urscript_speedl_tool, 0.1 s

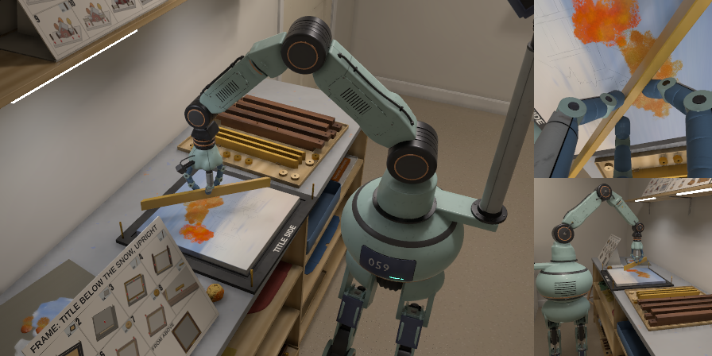R -158 978 1299, 0 100 0, -32 0 95, 29, tips 0 -7 145, 26 15 146, -27 15 146. Base. Camera 1110, 1 59 81, 100 -1 0

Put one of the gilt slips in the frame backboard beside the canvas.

speedl(in_tool([0.101, -0.198, 0.013, 0.00, 0.01, 1.01]), a=5)
rq_move(230)
set_thumb([0.000, 0.000, 0.000])
set_index([0.000, 0.000, 0.000])
set_middle([0.000, 0.000, 0.000])
set_base([0.000, 0.000, 0.00])
